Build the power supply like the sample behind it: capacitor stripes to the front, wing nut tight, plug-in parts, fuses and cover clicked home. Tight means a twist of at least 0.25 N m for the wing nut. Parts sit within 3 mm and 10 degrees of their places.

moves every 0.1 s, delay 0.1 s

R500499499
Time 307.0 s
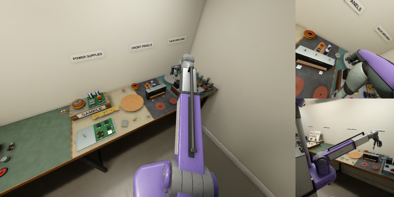C546 R553623434500600500482500598093t515490622i521603619m504605623r487605619l472601598e557580383

R500496499
R500489499e500490500
R501481499e500482500
R501474499e500475500
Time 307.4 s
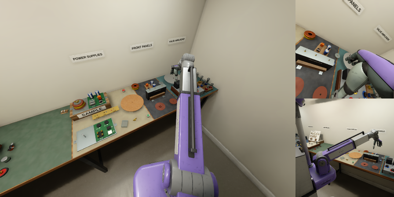C546 R552622434500600500482500598093t515490622i521603619m504605623r487605619l472601598e557581383

R500473499e500474500
R500474499e500475500
R500480500e500480500
Re500489500
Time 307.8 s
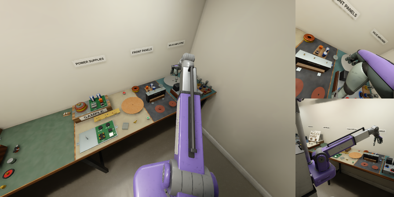C546 R553621434500600500482500598093t515490622i521603619m504605623r487605619l472601598e557580383

R500497499
Re500500499
hold
hold
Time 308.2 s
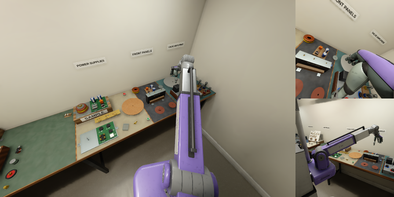C546 R552623434500600500482500598093t515490622i521603619m504605623r487605619l472601598e557581383

hold
hold
Ri501500500r500496501
Rm501500500r500473503l501488505
Ri502500500m502500500r501445491l504462505
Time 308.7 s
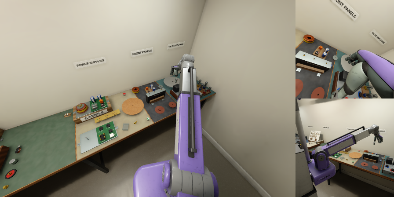C546 R552623434500600500482500598093t515490622i522603619m504605623r487603620l472601599e557580383

Rm502500500r503437468l508441489
Rr504453457l509445470
Rr503479467l507468471
Rl504489482
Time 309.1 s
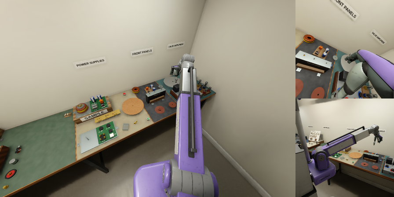C546 R552623434500600500482500598093t515490622i523603619m506605623r491535588l480539586e557580383

Rr500499495
R499502498t500503500i500498501m500497500r500499497l502498494
R496511494t500506500i500495502m500494500
R491524489500498500500t500509500i500492503m500491500
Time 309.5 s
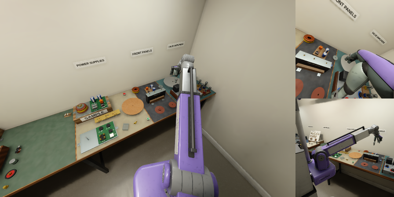C546 R552624433500600500482500598093t515492622i523602619m506604623r491532578l481533573e557581383

R486537483500496500500t500511500i500490503m500489500l501500499
R483545479500495500500t500511500i500489502m500489500
R481552476500493500500t500512500i500489502m500489500
R480555475500492500500t500510500i500489501m500489500
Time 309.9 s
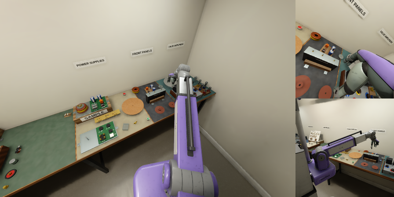C546 R546639427500600500477500597072t515504622i523590623m506591623r491532578l481532571e553593377

R479557475500491500500t500508500i500494500m500489500
R479556475500492500500t500506500i500495500m500495500
R479556475500492501500t500505500i500499500m500496500
R480557476500492501500t500504500i500497500
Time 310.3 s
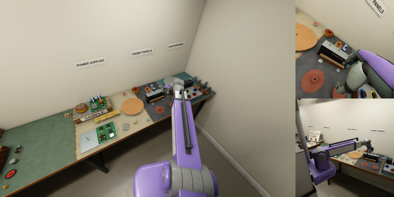C546 R538663417500600500466500594052t515514622i523582623m506580623r491532578l481532571e548612368

R482558478500492500500t500499500
R485557481500492500500t500501500
R489554485500494500500t500499500i500501500m500498500
R492546490500496500500t501515497i500494500m500491498r500499498l501500498
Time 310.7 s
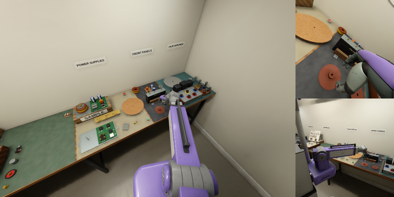C546 R531687408500600500455500590048t515516622i523579623m506579623r491532578l481532571e544631361

R496535495500498500500t500501500i501499500m501500500r500499500l501500500
R499523498t500508498i500496499m500497499r500499499l501500499
Rt499494501i500502500m500505501r500500501l501501501
hold
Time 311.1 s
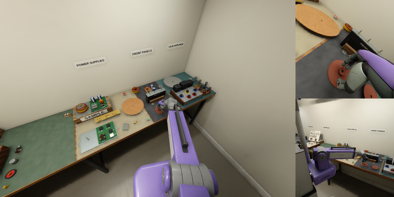C546 R529700407500600500453500588038t516523621i524576623m506575622r491531578l482532570e543644359

R500499500
Rm500501500
hold
R500502507
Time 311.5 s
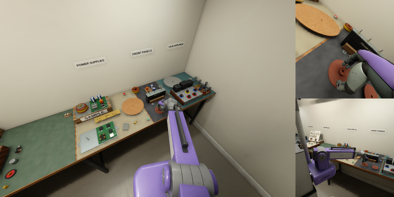C546 R529700407500600500453500588046t515518622i523578623m506578623r491531578l482532570e543644359

R500505516
R499510517
R499514511
R500511504
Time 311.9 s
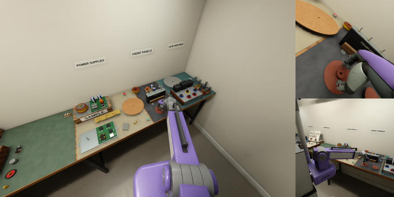C546 R528703412500600500453500588046t515518622i523578623m506578623r491531578l482532570e543646364

hold
hold
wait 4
R501498499
hold
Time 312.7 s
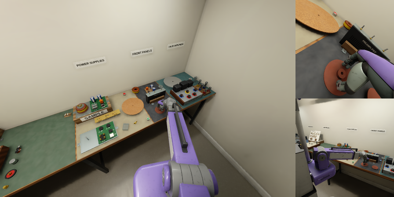C546 R529705413500600500453500588046t515518622i523578623m506578623r491531578l482532570e543649365

R500499499
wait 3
R501501499
R500503499
R500504499
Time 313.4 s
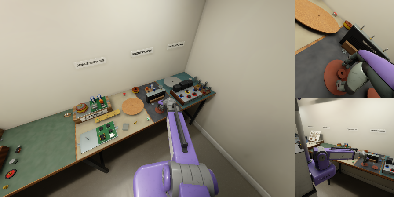C546 R529705412500600500453500588046t515518622i523578623m506578623r491531578l482532570e543649365

R500504500
R500499500
hold
hold
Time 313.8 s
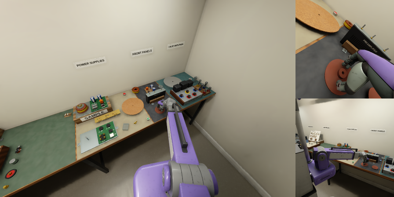C546 R528706412500600500453500588046t515517622i523578623m506578623r491531578l482532570e543649365

R501500499
hold
hold
Rt500501500i500498500m500498500
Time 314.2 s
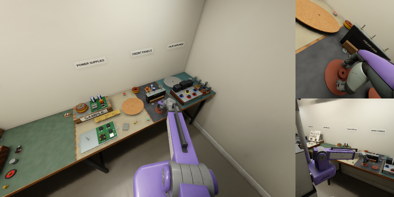C546 R528706412500600500453500588045t515518622i523578623m506578623r491531578l482532570e543649365

Rt500505500i500495500m500495500
hold
Ri500493500m500495500
Rt500504500i500493500m500495500
Rt500504500i500493500m500495500
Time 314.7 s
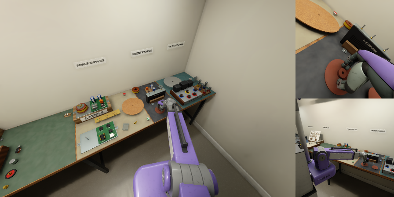C546 R528706412500600500453500588037t515522622i523573623m506573623r491531578l482532570e543649365

Rt500504500i500493500m500495500
Rt500504500i500493499m500495500
Rt500505500m500495500
Rt500505500i500498500m500495500
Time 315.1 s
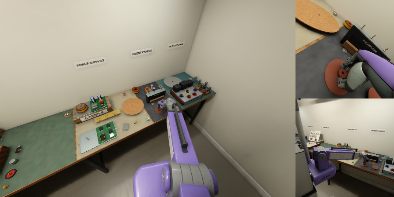C546 R528706412500600500453500588027t515525622i524566623m506567623r491531578l482532570e543649365

R501501499t500501500m501500500
Rt500506498i499496499m500498499r500500498l500500499
Rt501510497i499493499m500496498r500499496l501499496
Rm499494498l502499496
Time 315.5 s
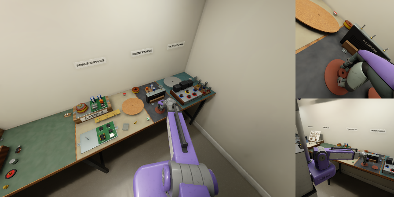C546 R529706412500600500453500588025t515526622i524565623m507566623r491531578l482532570e543649365

Rt501510498i499492499r500499496l502499496
Rr500499496l502500496
Rt501510497r500499496l501499496
Rt501511497i499494499r500499496l501499496
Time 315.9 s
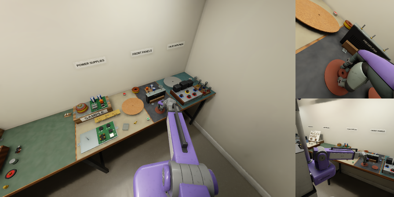C546 R529706412500600500453500588023t515526622i524564623m506564623r492530574l483531565e543649365

Rr500499496l501499496
R500494500
R500483500r500499496l500500497
R498467498
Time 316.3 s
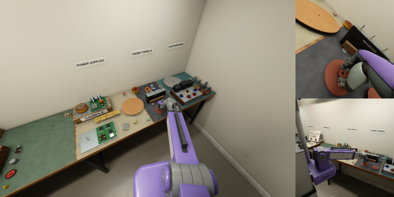C546 R528704412500600500453500588023t515526622i524564623m506564623r492529569l484530560e543649365

R494452496r500499496
R481448494r500500496l500501499
R463454493
R446467492
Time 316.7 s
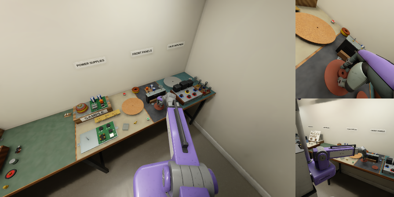C546 R523687411500600500453500588023t515526622i524564623m506564623r492528566l483531557e540636363

R438481492
R435491490r500501498
R433497487
R434499483
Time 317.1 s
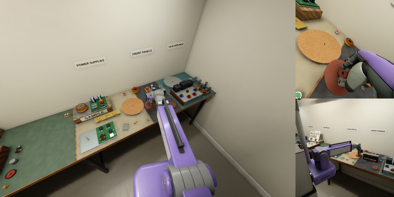C546 R498680407501600500453500588023t515526622i524564623m506564623r492529565l483531557e521628360

R434500479
R437500475
R439500472
R439499469
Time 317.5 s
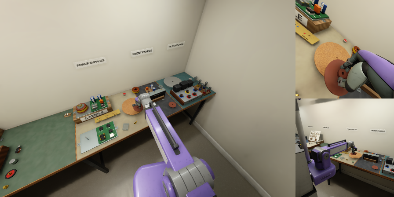C546 R472680398501600500453500588023t515526622i524564623m506564623r492529564l483531557e500628353

R440499468
R442499466
R443499464
R444499460
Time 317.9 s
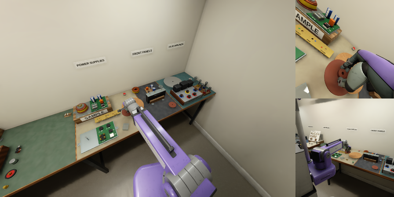C546 R447680385501600501453500588023t515526622i524564623m506564623r492529564l483531557e480628343

R447499458
R449499455
R452499452
R453499450
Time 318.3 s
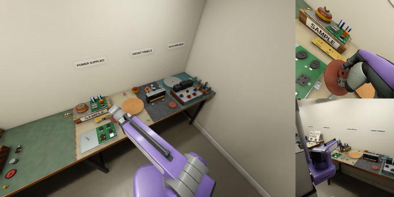C546 R426680368501600501453500588023t515526622i524564623m506564623r492529564l483531557e463628330

R454499451
R451499455
R447499461
R443500466
